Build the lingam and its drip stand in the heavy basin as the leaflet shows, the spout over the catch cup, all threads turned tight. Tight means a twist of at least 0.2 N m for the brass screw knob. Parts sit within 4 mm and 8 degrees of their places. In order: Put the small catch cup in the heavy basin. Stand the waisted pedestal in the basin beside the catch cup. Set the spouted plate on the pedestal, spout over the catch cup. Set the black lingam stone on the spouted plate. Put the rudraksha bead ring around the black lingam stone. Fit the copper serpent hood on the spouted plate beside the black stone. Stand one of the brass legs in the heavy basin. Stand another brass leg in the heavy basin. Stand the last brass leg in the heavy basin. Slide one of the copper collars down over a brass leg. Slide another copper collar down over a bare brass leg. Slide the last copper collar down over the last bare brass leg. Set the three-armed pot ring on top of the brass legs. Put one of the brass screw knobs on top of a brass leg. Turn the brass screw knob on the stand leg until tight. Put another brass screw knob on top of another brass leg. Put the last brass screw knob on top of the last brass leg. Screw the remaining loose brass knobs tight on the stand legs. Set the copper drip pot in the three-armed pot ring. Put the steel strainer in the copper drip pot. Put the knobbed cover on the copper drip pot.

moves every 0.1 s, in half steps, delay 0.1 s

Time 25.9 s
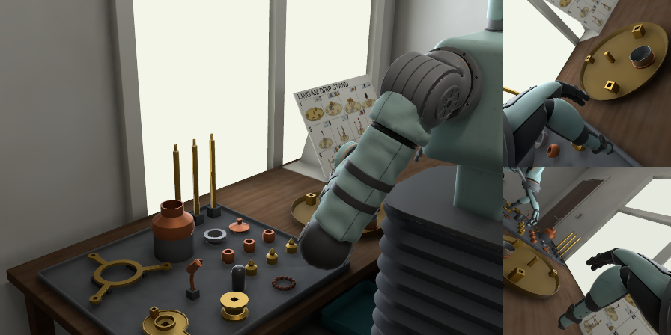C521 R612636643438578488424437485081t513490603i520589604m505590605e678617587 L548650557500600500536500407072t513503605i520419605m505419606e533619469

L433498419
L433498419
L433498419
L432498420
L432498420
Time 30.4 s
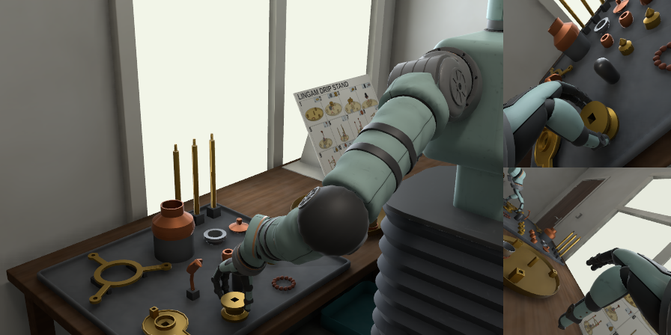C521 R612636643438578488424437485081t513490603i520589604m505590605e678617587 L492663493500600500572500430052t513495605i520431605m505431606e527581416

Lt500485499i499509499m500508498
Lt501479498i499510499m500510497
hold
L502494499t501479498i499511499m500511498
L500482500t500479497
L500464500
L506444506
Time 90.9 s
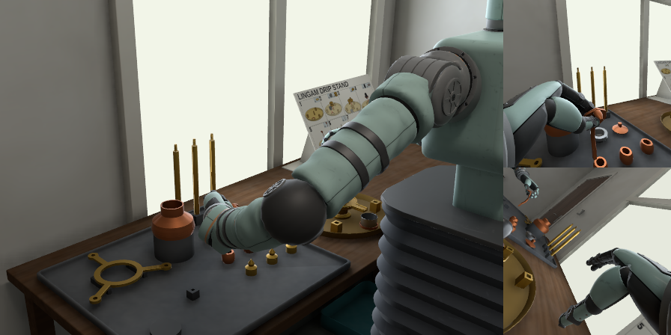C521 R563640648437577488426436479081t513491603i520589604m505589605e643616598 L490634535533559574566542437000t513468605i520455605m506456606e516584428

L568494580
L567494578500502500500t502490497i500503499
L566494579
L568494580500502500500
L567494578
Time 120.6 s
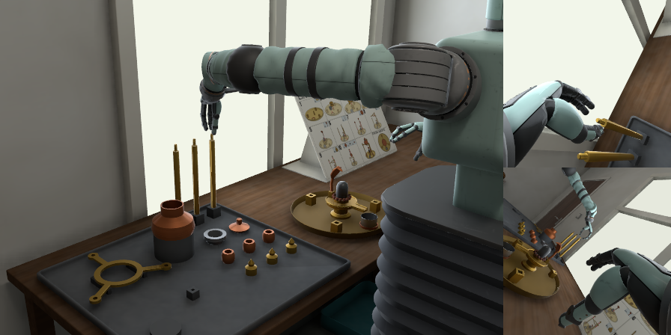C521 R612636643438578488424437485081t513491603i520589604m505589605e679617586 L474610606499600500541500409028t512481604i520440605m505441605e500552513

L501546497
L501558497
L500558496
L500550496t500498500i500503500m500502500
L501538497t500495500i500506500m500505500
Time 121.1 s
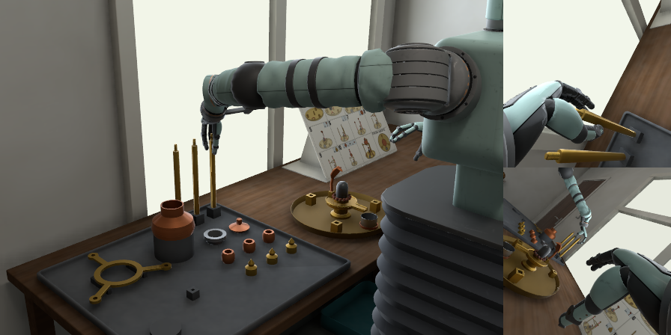C521 R612636643438578488424437485081t513491603i520589604m505589605e679617586 L474624605500600500540500409028t512481604i520440605m505441605e502560515

L502524496
R501496497 L502510496i500506500m500505500
L501500497t500497500i500506500m500505500
Lt500497500i500506500m500505500
Lt500497500i500506499m500505500
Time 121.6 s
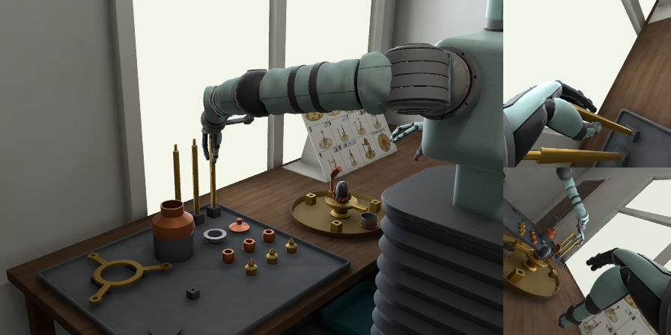C521 R612636643438578488424437485081t513491603i520589604m505589605e679617586 L474629606499600500540500409014t513475604i520449606m505448605e504564516

Lt500496500i500506499m500505500
Lt500501500i500501500m500505500
Lt500499500i500501500m500501500
Lt501494499i499503499m500501499
Lt501488497i499505498m500503498
hold
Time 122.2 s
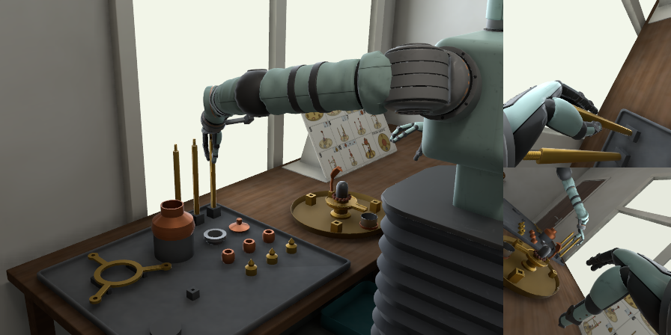C521 R612636643438578488424437485081t513491603i520589604m505589605e679617586 L474629606499600500540500409010t513475605i520453606m505452606e504564516

Li499506498m500505498
hold
hold
Lt501490497
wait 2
L501492497
L501486497
L502476496
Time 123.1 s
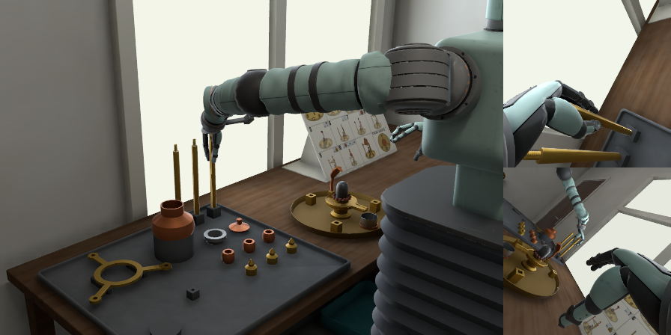C521 R612636643438578488424437485081t513491603i520589604m505589605e679617586 L474629606499600500541500409008t513473604i521453606m506453605e504564516

L502466496e493476497
L501462497
L501464497t502488496i498507497m499506497
L502474496t502487496
L502482496t502486496i498508497m499507497
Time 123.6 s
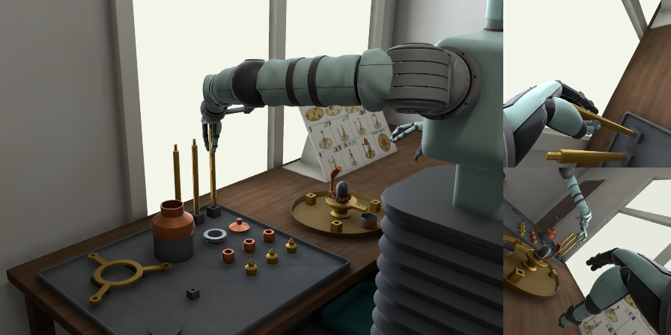C521 R612636643438578488424437485081t513491603i520589604m505589605e679617586 L474622606499600500540500409008t513473604i521453605m506453605e502559515

L500488496
Lm500506497
hold
hold
hold
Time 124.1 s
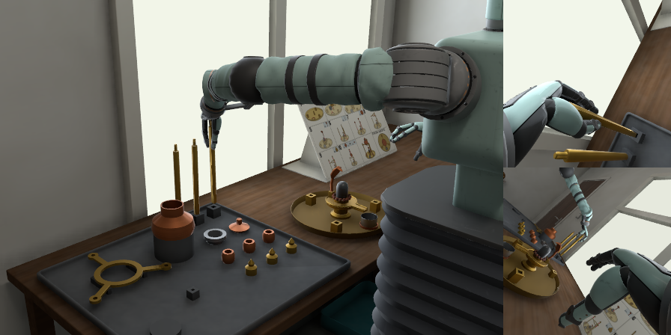C521 R612636643438578488424437485081t513491603i520589604m505589605e679617586 L474620605499600500541500409007t513473604i521453605m505453605e501558515

hold
hold
hold
hold
hold
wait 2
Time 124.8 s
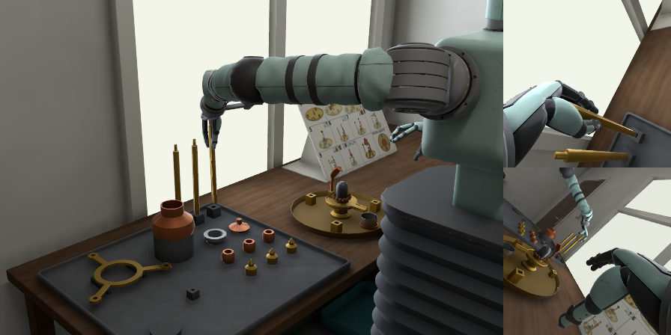C521 R612636643438578488424437485081t513491603i520589604m505589605e679617586 L474620605499600500540500409007t513473604i521453605m505453605e501558515

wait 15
L503488498
L504480500
L517474504
L533472510
L552476518
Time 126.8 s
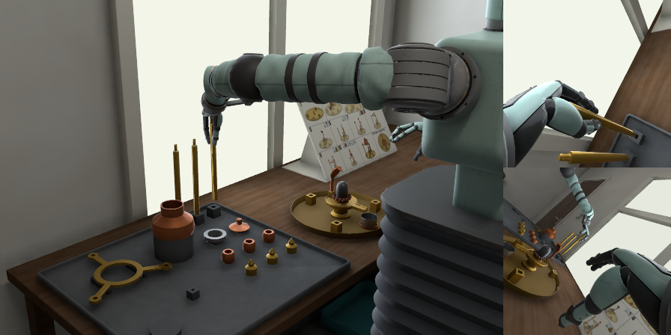C521 R611636643438578488424437485081t513491603i520589604m505589605e679617586 L475617606499600500541500409007t513473604i521453605m505453605e501556515

L571482528499498498500
L585490536
L594492539e528484539
L596496538
L594496539500498500500
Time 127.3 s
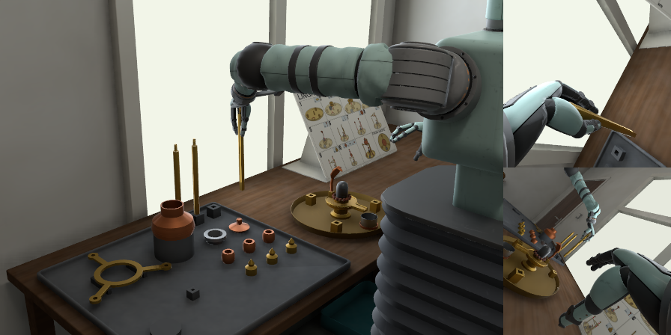C521 R612636643438578488424437485081t513491603i520589604m505589605e679617586 L495614615500600499541499409007t513473604i521453605m505453605e505551522

L596494538
L596494538
L596494538
L593496537503498501500
L595496536e564500547
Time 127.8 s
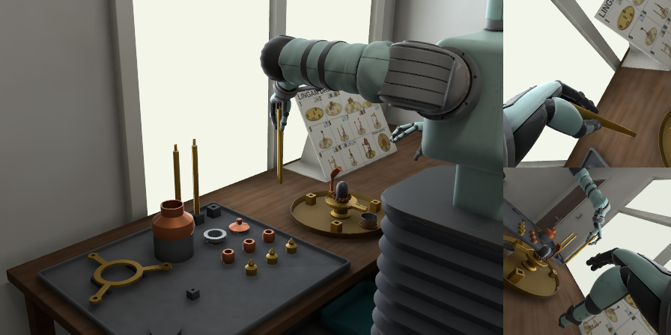C521 R612636643438578488424437485081t513491603i520589604m505589605e679617586 L522613627500600499542499409007t513473604i521453605m505453605e518551535

L598496530e566498543
L600494519500500500500e562500536
L600494507e555498529
L599496491502498499500e543494522
L598496475e531488515
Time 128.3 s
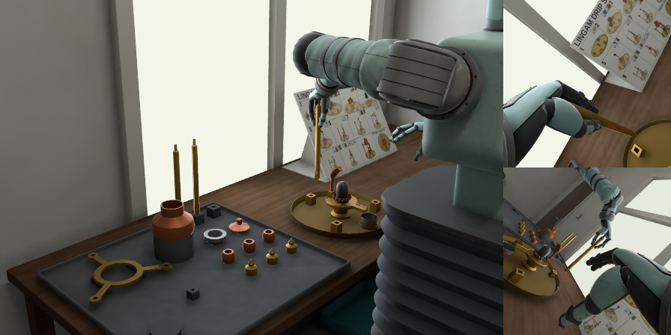C521 R612636643438578488424437485081t513491603i520589604m505589605e679617586 L549613634500600500543500410007t513473604i521453605m505453605e534550545

L593498459e522486512
L586498449e517482508
L581498445500498500500i497509497m500505498
L573502443
L559510452e513516506
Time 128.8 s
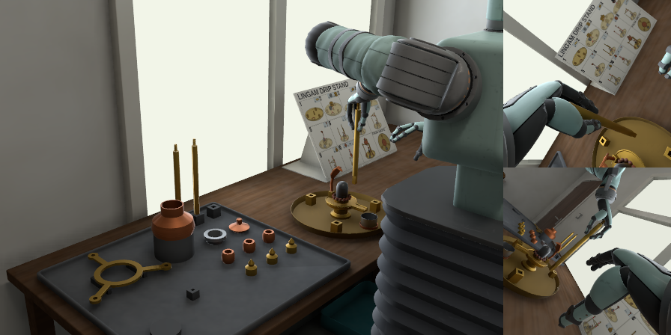C521 R612636643438578488424437485081t513491603i520589604m505589605e679617586 L574614624500600501545501411007t513473604i521453606m506453605e540545547

L544516465e509530503
L527522475
L515526486
L506518491
L504508495
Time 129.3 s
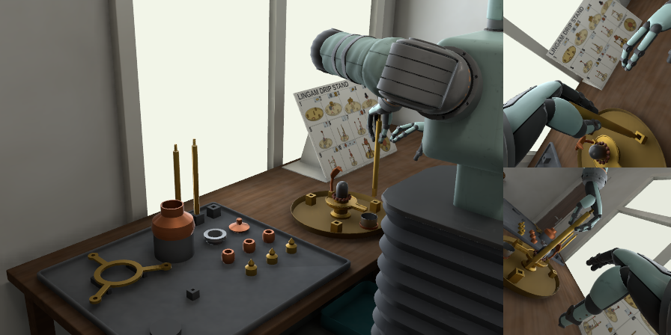C521 R612636643438578488424437485081t513491603i520589604m505589605e679617586 L585620616500600500545500411007t513473605i520453606m506453605e542550548

L501502497
hold
hold
L500496496
hold
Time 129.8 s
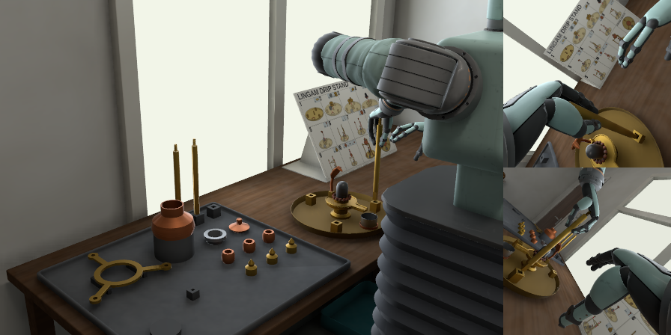C521 R612636643438578488424437485081t513491603i520589604m505589605e679617586 L585621616500600500545500411007t513473605i520453606m506453605e543551548

hold
hold
hold
hold
hold
hold
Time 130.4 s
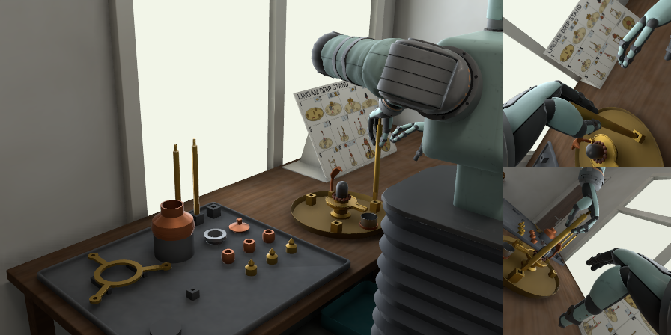C521 R612636643438578488424437485081t513491603i520589604m505589605e679617586 L585621616500600500545500411007t513473605i520453606m506453605e542551548

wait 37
L502496496
L502498496501500502500e503514501
L504498495e503522501
L506496494504500502500e503518501
L506496494e503512501
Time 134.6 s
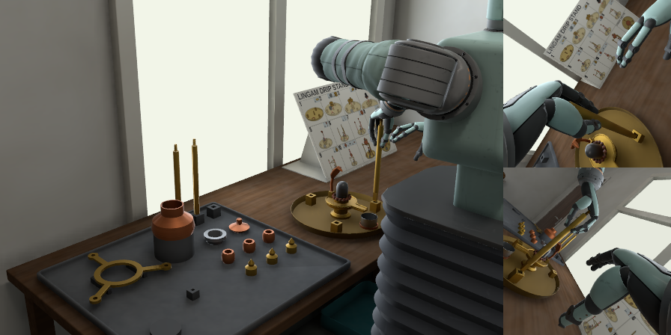C521 R612636643438578488424437485081t513491603i520589604m505589605e679617586 L586622616499600501545501411007t513473605i520453606m506453605e542554548

L504498495503500501500e503506501
hold
hold
hold
hold
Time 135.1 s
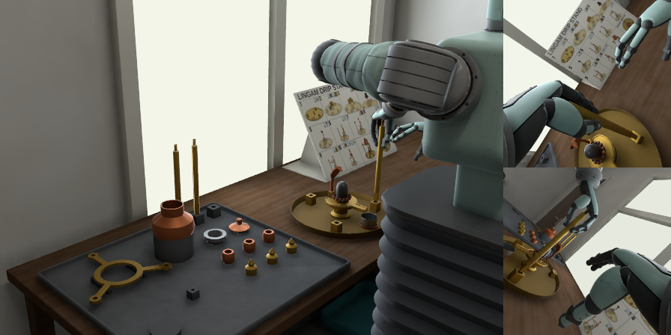C521 R612636643438578488424437485081t513491603i520589604m505589605e679617586 L587622615498600503545503411007t513473605i520453606m506453605e542555548

hold
hold
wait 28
L501498497
L501500497
L500502496
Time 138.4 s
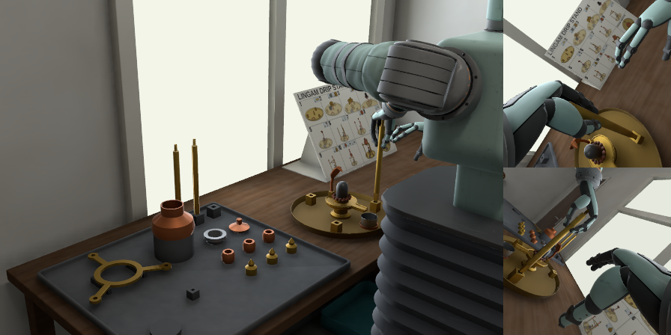C521 R612636643438578488424437485081t513491603i520589604m505589605e679617586 L587622616498600503545503411007t513473605i520453606m506453605e543555548

L500502496
L501504497
L501506497
L500506496
L501506497
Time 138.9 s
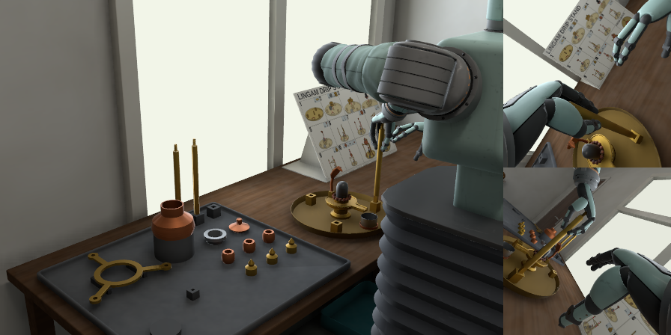C521 R612636643438578488424437485081t513491603i520589604m505589605e679617586 L587625615498600502545503411007t513473605i520453606m506453605e543556548

L501506497
L501504497
L501504497e503516498
L500506496e501524497
L500506496e500524496
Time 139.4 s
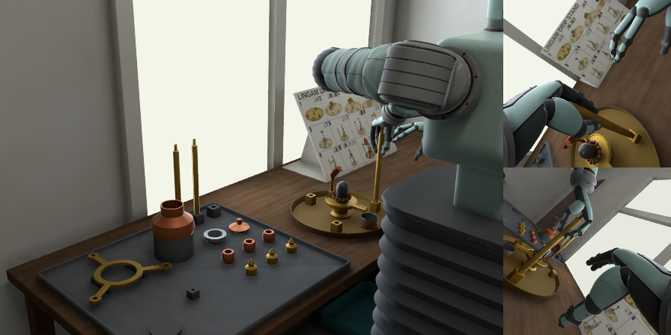C521 R612636643438578488424437485081t513491603i520589604m505589605e679617586 L587627615498600502545503411007t513473605i520453606m506453605e543559548

L500506496
L501504497
L501502497
hold
hold
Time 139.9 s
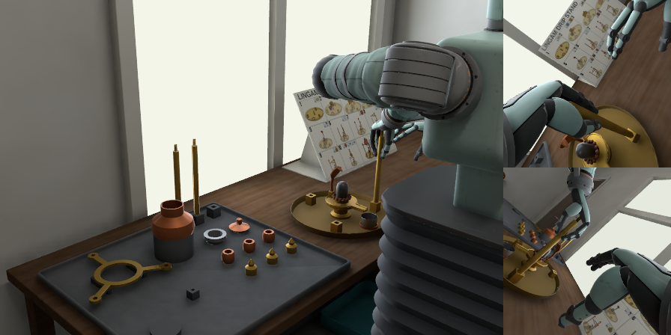C521 R612636643438578488424437485081t513491603i520589604m505589605e679617586 L587629615498600503545503411007t513473605i520453606m506453605e543563547

hold
hold
L498496497
hold
Lt501487496i498509496
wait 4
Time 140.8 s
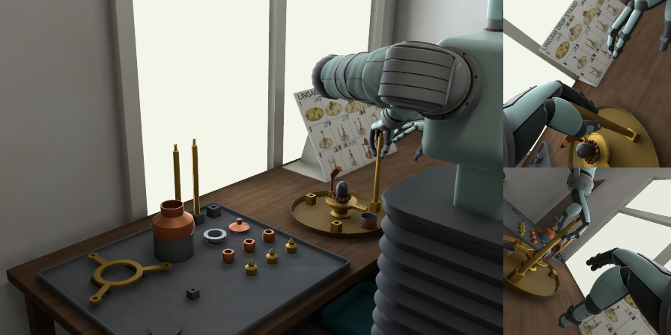C521 R612636643438578488424437485081t513491603i520589604m505589605e679617586 L587629615498600503545503411007t513473605i521454605m506453605e543563547

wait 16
L501498497t502489496i498507497
Lt501495499i499503499m500502499
Lt500501500i500499500m500499500
Lt500501500i500499500
Lt500502500i500498500m500498500
Lt500502500i500498500m500497500
Lt500504500i500495500m500495500
Lt500507500i499490500m500490500
L500496496t500504500m500492500
